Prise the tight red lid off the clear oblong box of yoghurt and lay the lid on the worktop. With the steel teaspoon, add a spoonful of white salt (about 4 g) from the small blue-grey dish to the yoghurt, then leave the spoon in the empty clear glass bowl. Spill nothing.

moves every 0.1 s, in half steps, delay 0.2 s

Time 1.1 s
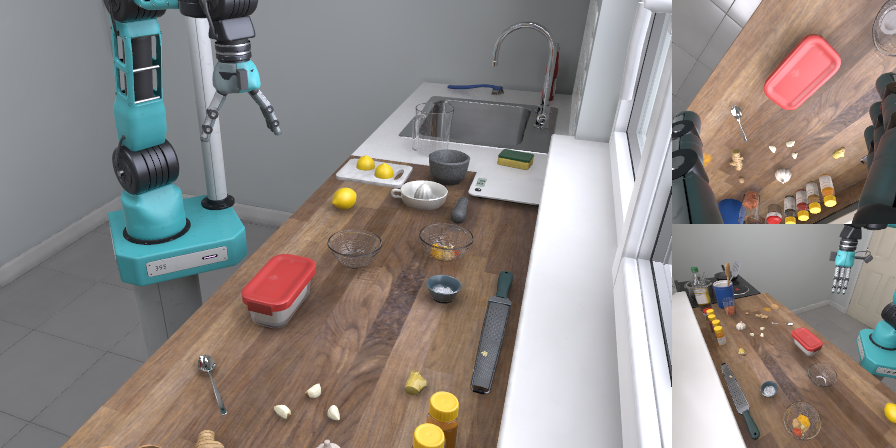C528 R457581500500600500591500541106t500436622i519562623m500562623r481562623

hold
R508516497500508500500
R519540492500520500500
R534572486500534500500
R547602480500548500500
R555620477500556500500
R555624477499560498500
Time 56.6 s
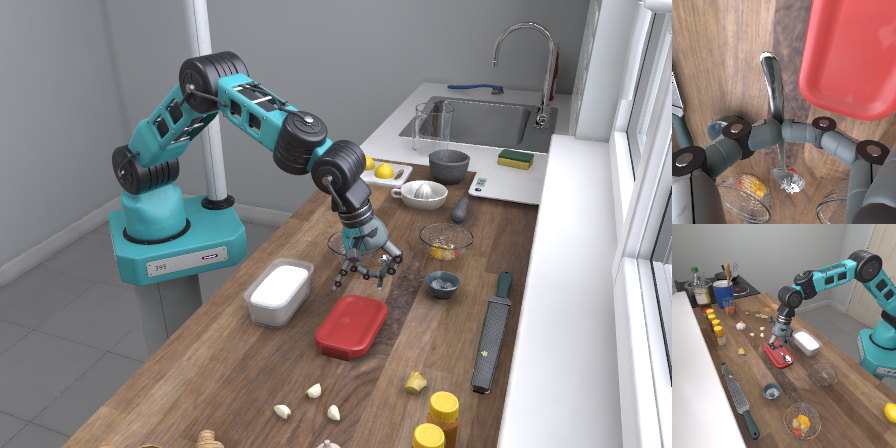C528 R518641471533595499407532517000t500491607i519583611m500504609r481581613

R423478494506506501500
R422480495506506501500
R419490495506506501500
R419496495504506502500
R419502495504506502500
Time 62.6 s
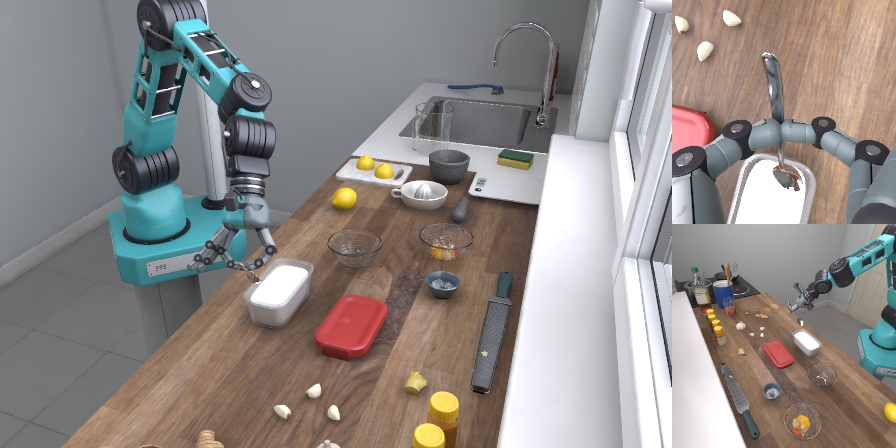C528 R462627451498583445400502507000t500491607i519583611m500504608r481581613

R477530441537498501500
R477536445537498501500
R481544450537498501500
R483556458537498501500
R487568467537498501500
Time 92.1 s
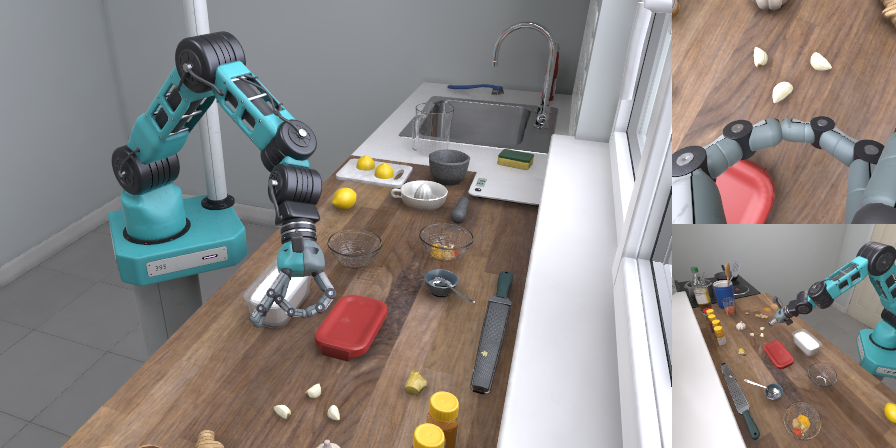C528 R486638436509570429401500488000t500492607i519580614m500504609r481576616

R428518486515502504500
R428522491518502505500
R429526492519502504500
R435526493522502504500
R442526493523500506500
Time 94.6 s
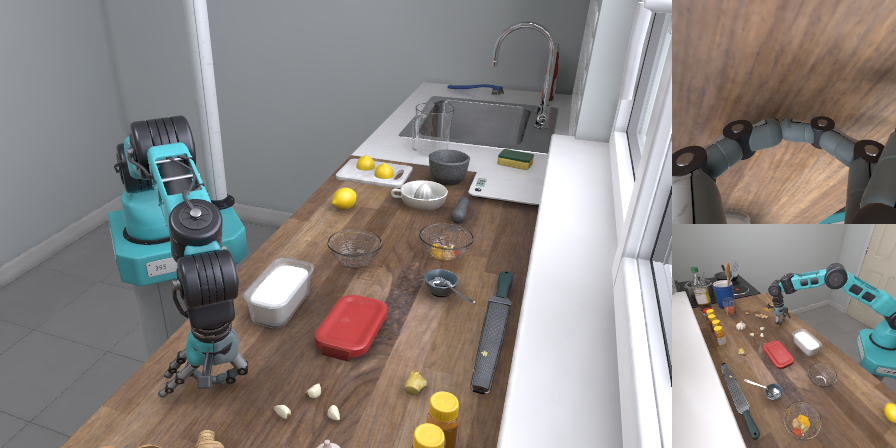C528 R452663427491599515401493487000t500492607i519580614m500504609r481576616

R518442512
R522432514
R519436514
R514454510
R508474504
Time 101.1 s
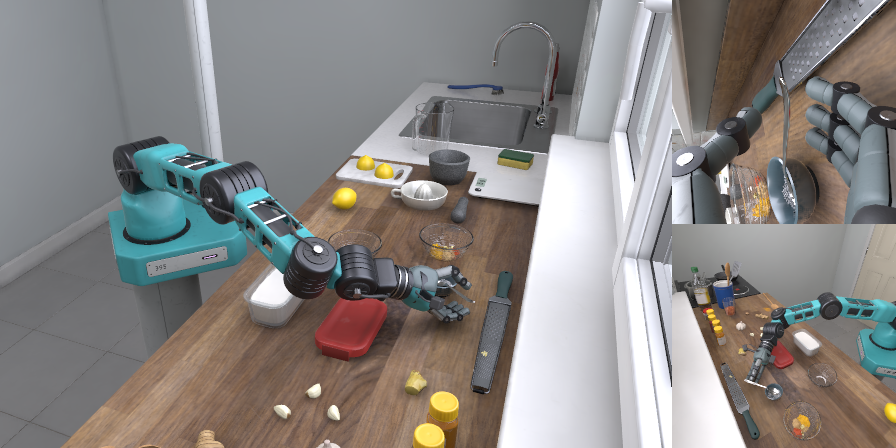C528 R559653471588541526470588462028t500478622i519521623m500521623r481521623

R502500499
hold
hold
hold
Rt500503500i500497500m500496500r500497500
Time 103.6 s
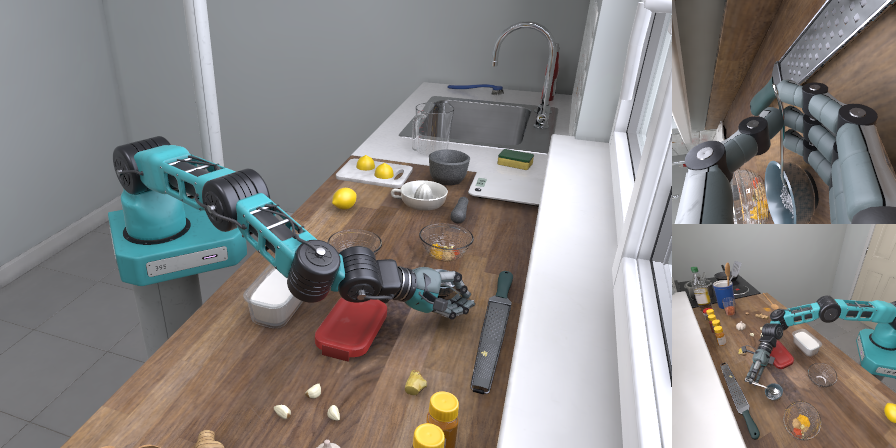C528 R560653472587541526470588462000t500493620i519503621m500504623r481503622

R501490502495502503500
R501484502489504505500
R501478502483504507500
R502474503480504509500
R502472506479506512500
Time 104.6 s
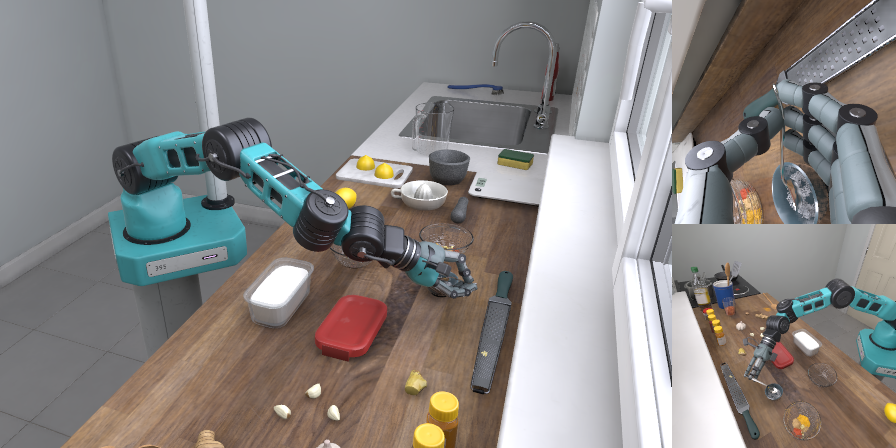C528 R560645473584554510459573445000t500493620i519503621m500504623r481503622

R506478508478506510500
R506480508479506512500m500483491
R504480509479506512500
R503482508480506509500
R503484505483504507500
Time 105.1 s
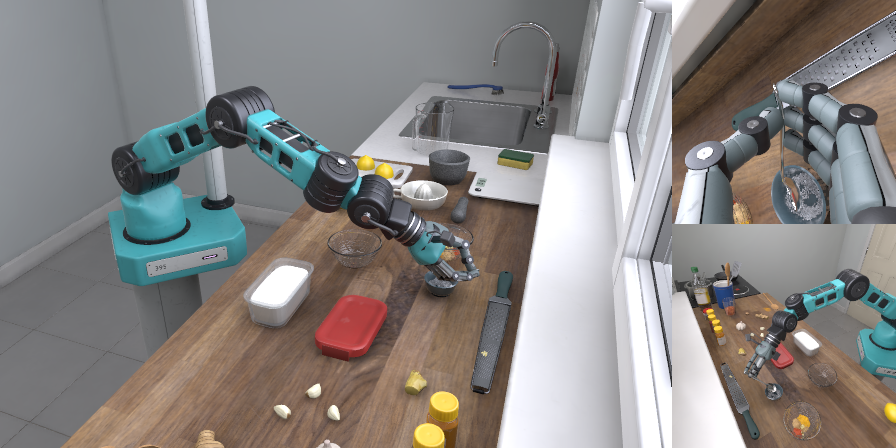C528 R561639474579562495451557435000t500493620i519503621m500504623r481503622

R503490505489502505500
hold
hold
hold
hold
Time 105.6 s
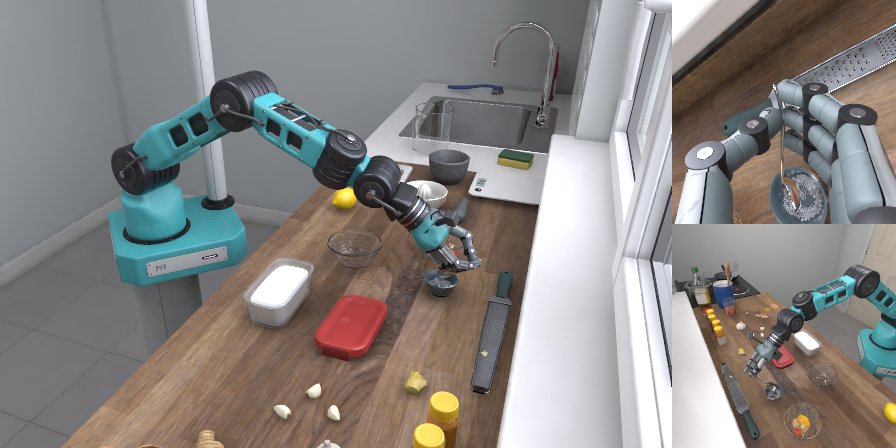C528 R561636476575564484446546430000t500493620i519503621m500504623r481503622

R500510500500504507500
R500520500498510516500
R498526501498512518500
R498522501497510517500
R498518501t500520488i500490495m500482490
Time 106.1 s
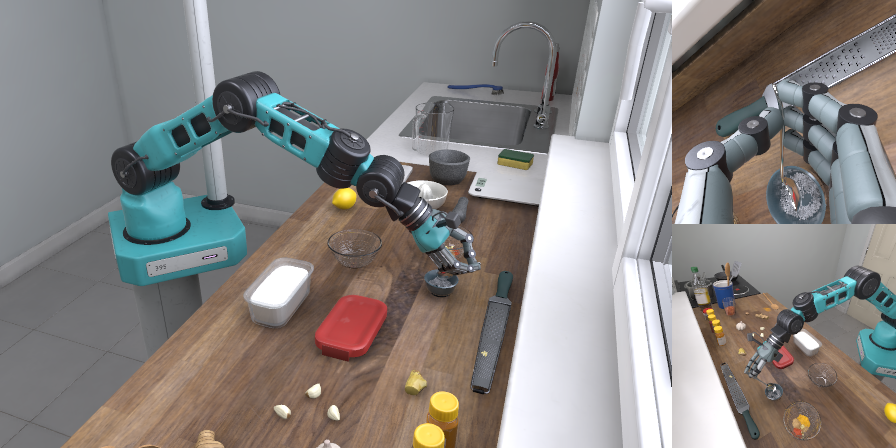C528 R561638476571568482441543431000t500493620i519503621m500504623r481503622

R499510498499502503500
R499508498
R500508500
R498512497510500493500
R495514493520500486500
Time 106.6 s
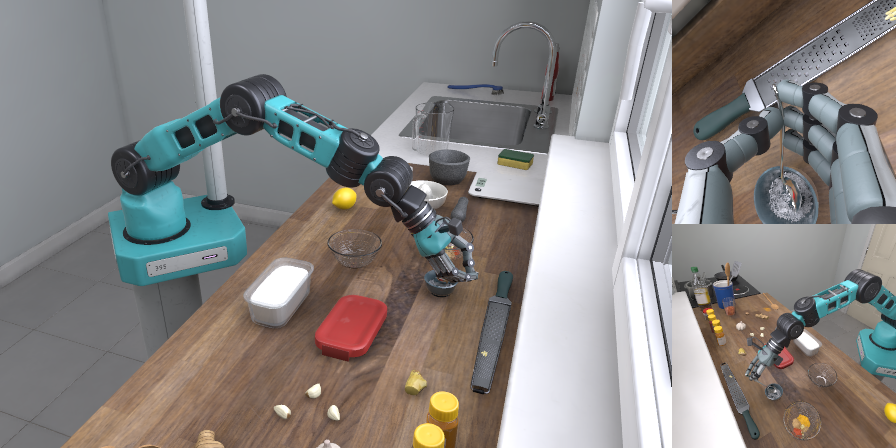C528 R561643475565573478435537434000t500493620i519503621m500504623r481503622

R495516489525500483500
R498516494525500483500
R498512494517500489500
hold
hold
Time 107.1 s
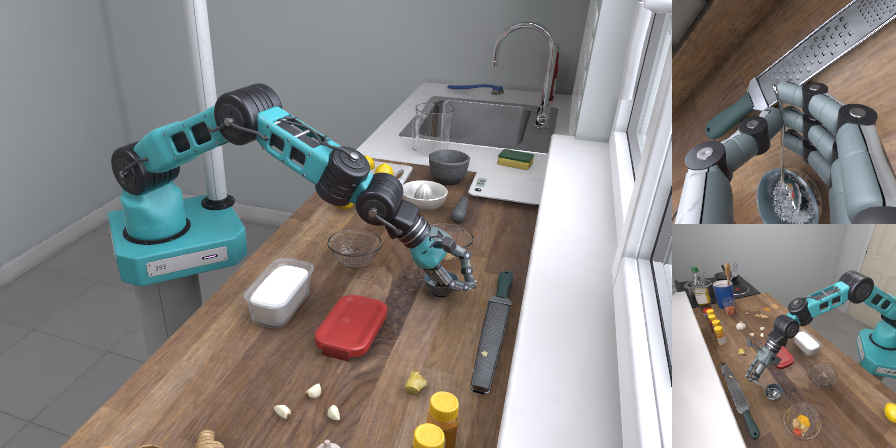C528 R560646474572568489440554441000t500493620i519503621m500504623r481503622

hold
hold
hold
hold
hold
R500502500m500481489r500489495
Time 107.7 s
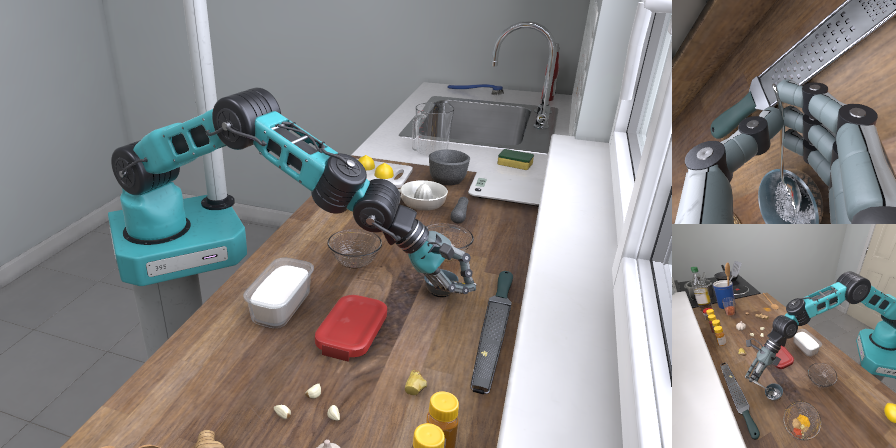C528 R560647474573567491441556442000t500493620i519503621m500504623r481503622

hold
hold
R500502500
hold
hold
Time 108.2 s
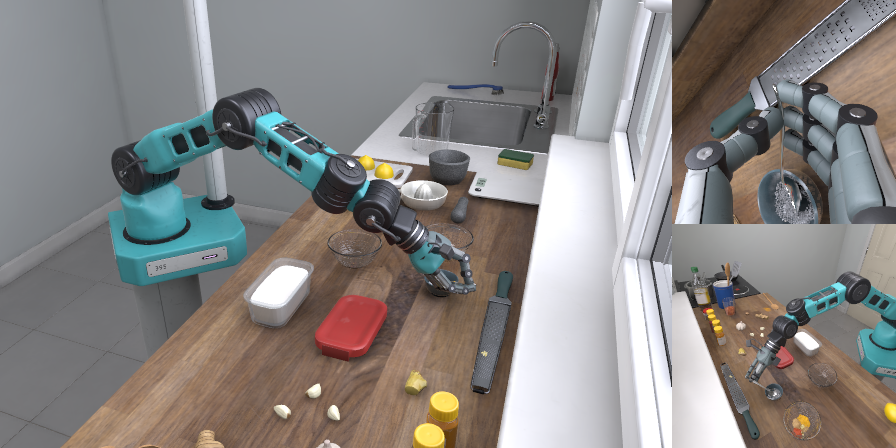C528 R560647474573567491441556442000t500493620i519503621m500504623r481503622

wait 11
Rt500520489m500480488
hold
hold
hold
hold
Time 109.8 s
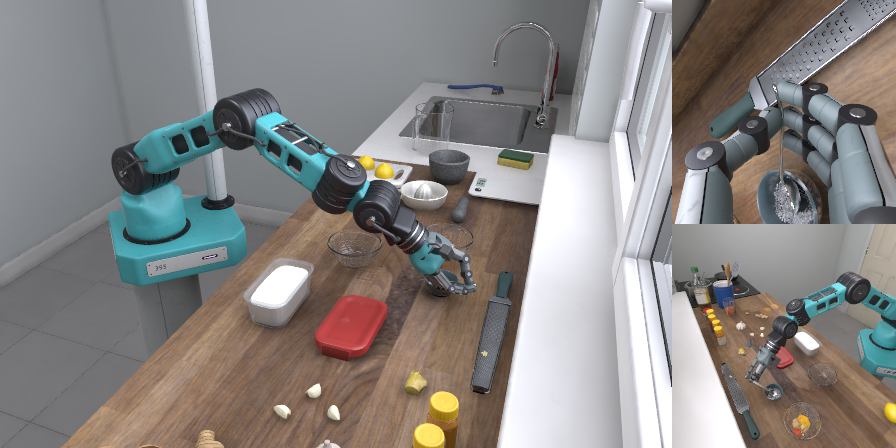C528 R560647474573567491441556442000t500492620i519503621m500503623r481503622

hold
hold
Rt500521488i500491496m500481488r500490495
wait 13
R500504500508500494500
R499510498517500489500
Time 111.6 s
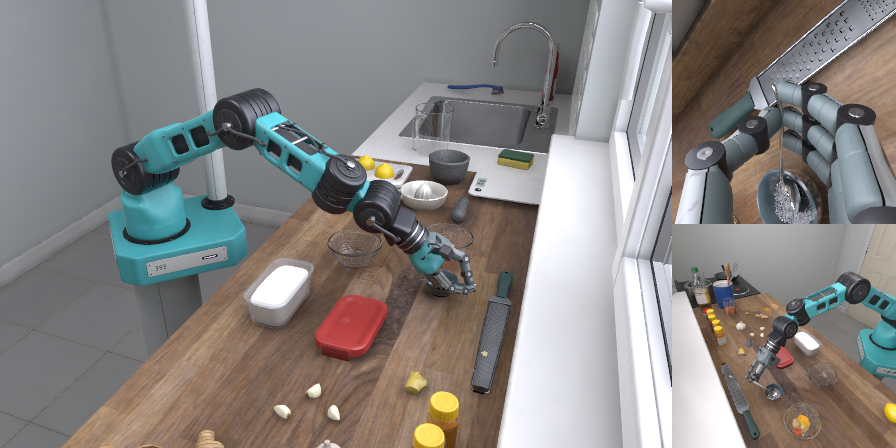C528 R560647474573567491441556442000t500492620i519502622m500503622r481503622

R501512497517500489500
R502510499513500491500
R503506501512500492500
R502506499512500489500
R501506502512500489500
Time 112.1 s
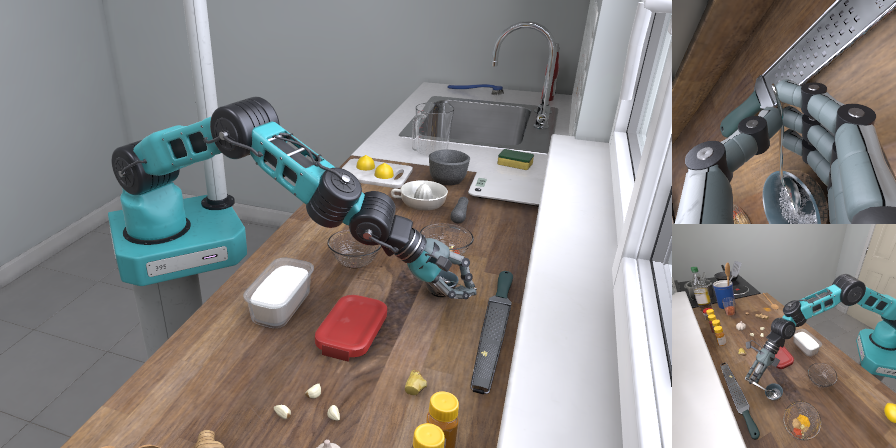C528 R561649474578563497445566449000t500492620i519502622m500503622r481503622

R500506500512500492500
R500506500515500490500
R498508497518500488500
R497510495523500484500
R497512495526498482500
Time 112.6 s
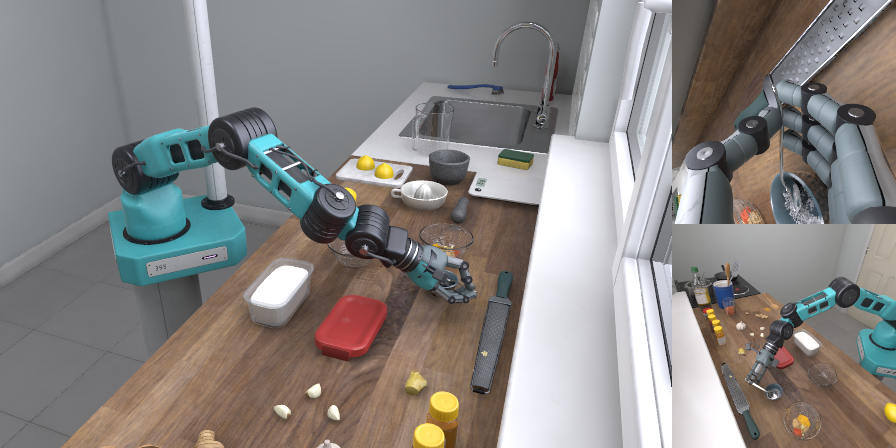C528 R561651474583556504451576457000t500492620i519502622m500503622r481503622

R495514493529500478500
R494512495530500480500
R493508493527502489500
R495502493523504501500
R495496493522502507500
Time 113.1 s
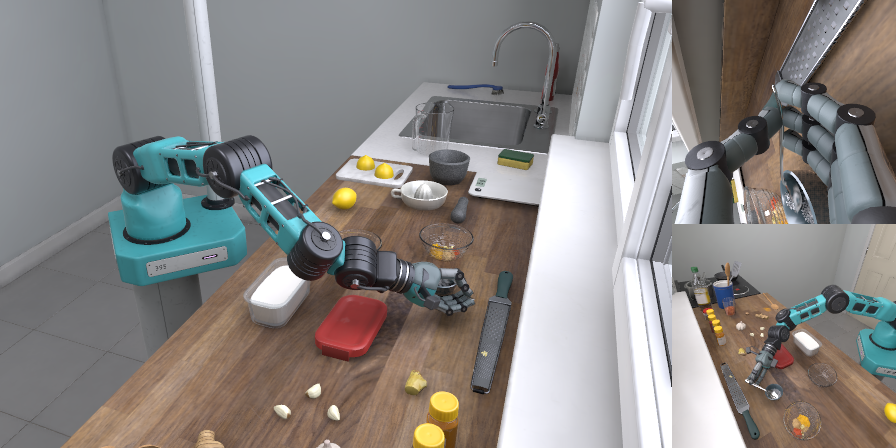C528 R560653473591540516464591478000t500492620i519502622m500503622r481503622

R495494493518500509500
R494488492516500509500
R495484493513500505500
R495492493508500504500
hold
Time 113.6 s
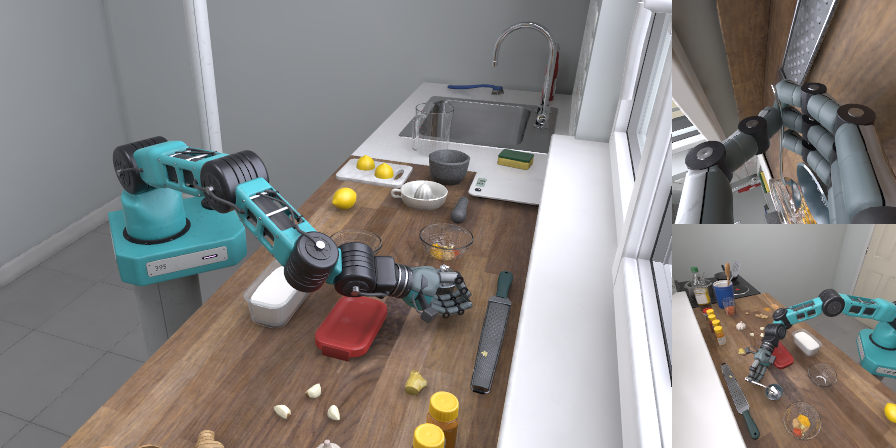C528 R559652471589541521459591495000t500492620i519502622m500503622r481503622

R500498500
hold
Rm500480487r500491495
hold
hold
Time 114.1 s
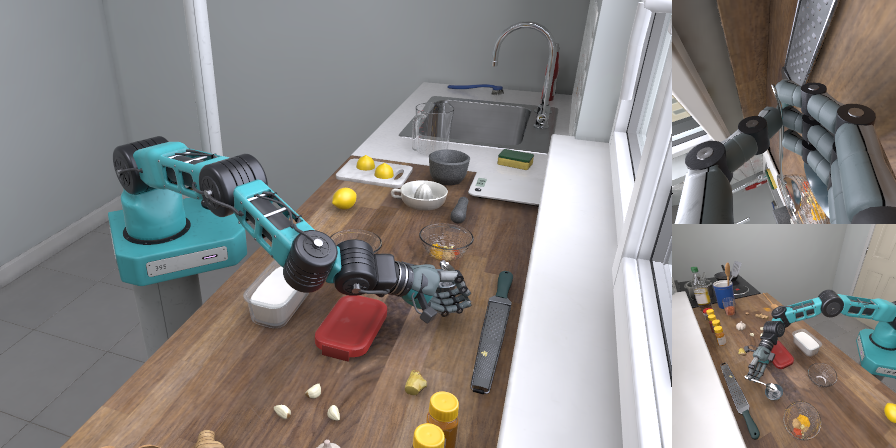C528 R558651470588542523458591498000t500492620i519502622m500503622r481503622

R483492497500502500500
R463484496500506500500
R439474493500508500500
R423470494500508500500
R411470490500508500500
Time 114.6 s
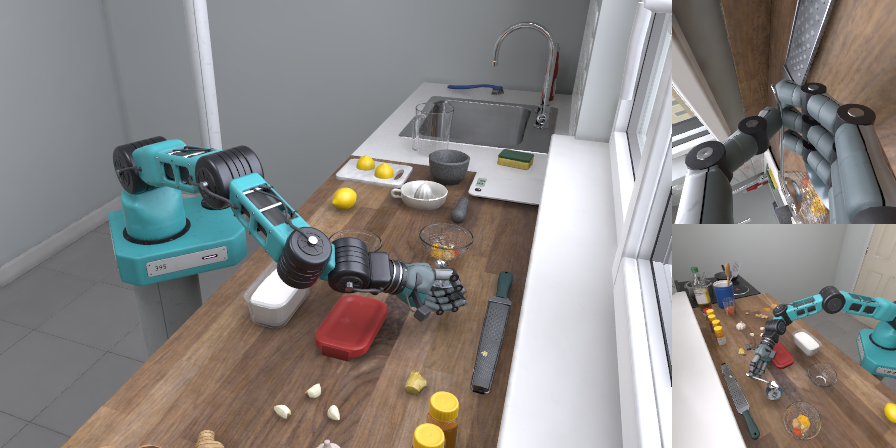C528 R555649470589541521458591499000t500492620i519502622m500503622r481503622

R409476492499506503500
R411482490499506503500
R409486492499506503500
R409488492501506502500
R409488492501506502500
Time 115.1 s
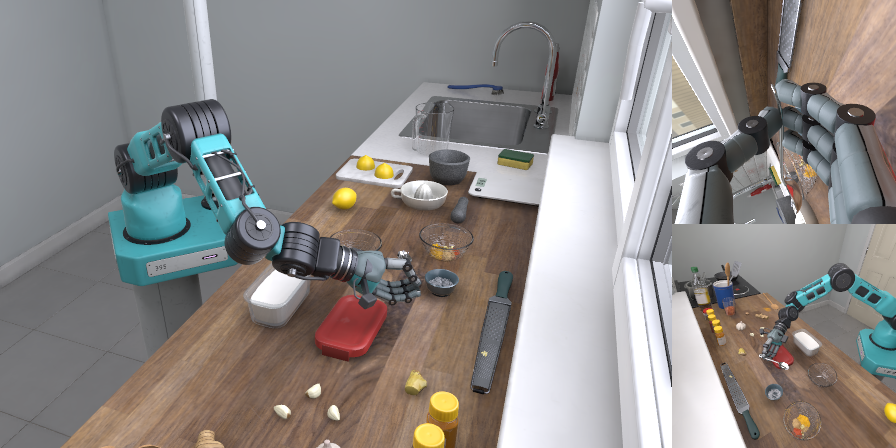C528 R533643467590542514457590502000t500492620i519502622m500503622r481503622

R408490490498508501500
R407492491498508501500
R408494493498506501500
R408496490498506501500
R408498490498504501500
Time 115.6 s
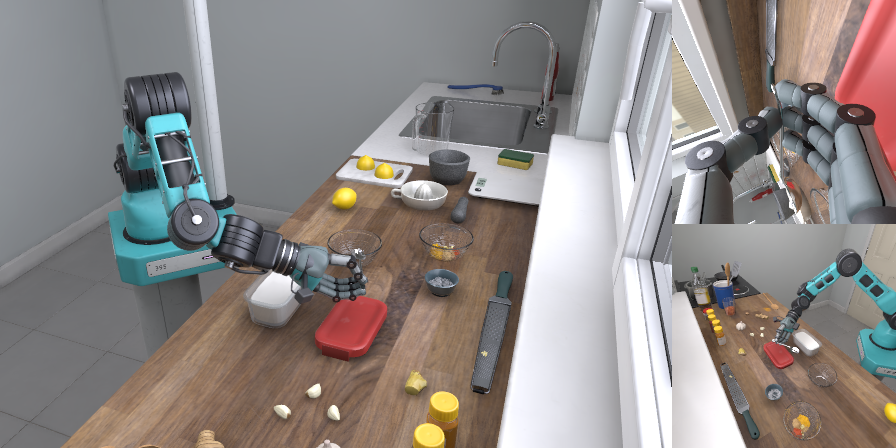C528 R508640465590543508457590504000t500492620i519502622m500503622r481503622

R407500491497504499500
R408502493497504499500
R412502492496502501500
R427504492
R448504494498500501500
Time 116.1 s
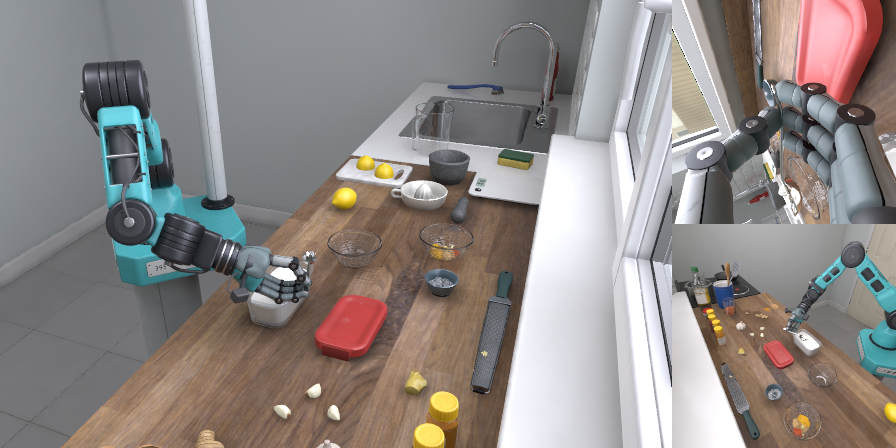C528 R484639462590543502457590504000t500492620i519502622m500503622r481503622

R472502498
hold
hold
hold
R503496501491498501500
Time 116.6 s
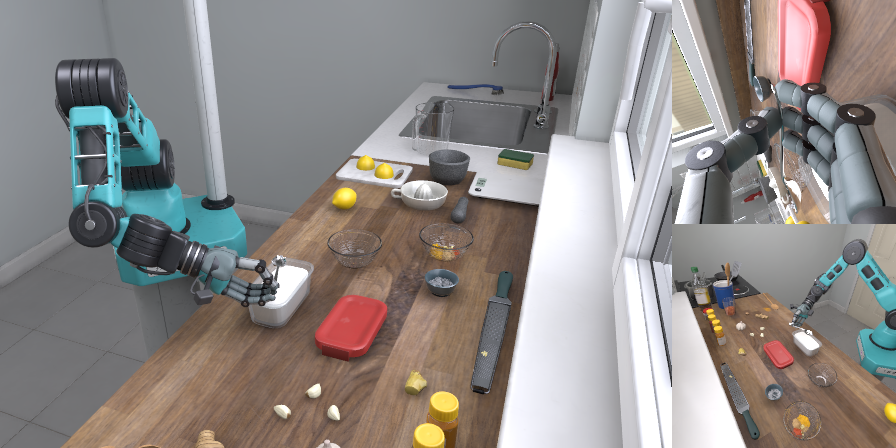C528 R472640461590543501457590502000t500492620i519502622m500503622r481503622

R504490502479498505500
R506482505468496510500
R508478509462494516500
R512476511461494521500
R513476513462496526500
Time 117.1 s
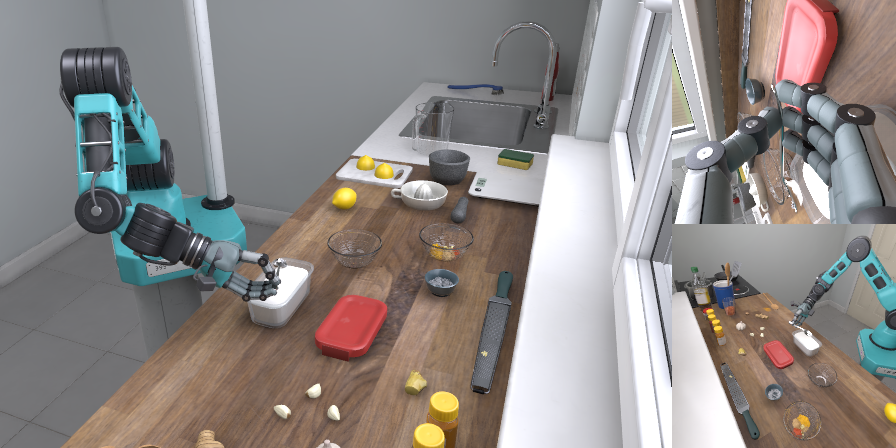C528 R473637461588547496453587486000t500492620i519502622m500503622r481503622

R515476514465498531500
R517476515468500534500
R518478516468500534500
R520480518468500534500
R521482520469502536500
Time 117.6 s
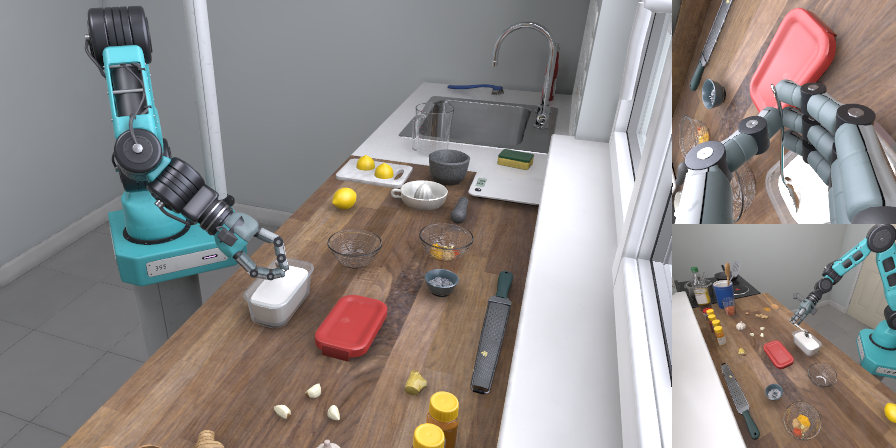C528 R476632465574564480434563459000t500492620i519502622m500503622r481503622

R525484522469502536500
R525486522468500534500
R523490523468500534500
R518492519473500528500
R515492514480502521500
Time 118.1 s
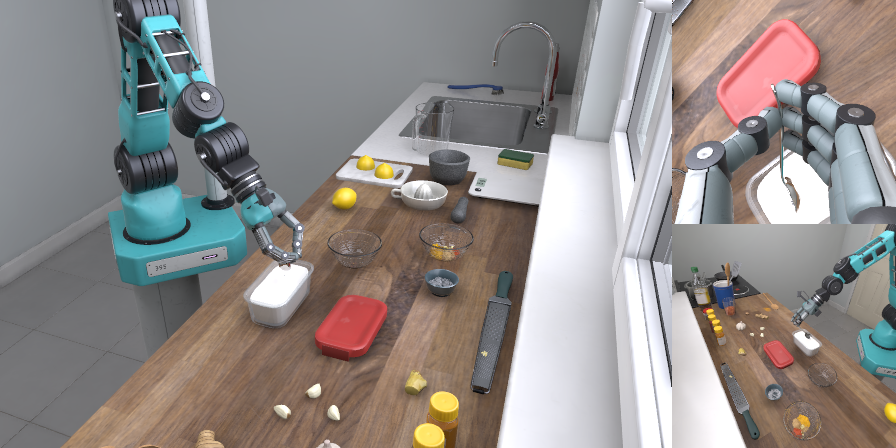C528 R481628470552575459420526445000t500492620i519502622m500503622r481503622

R508496504491502511500
R504498502
hold
hold
hold
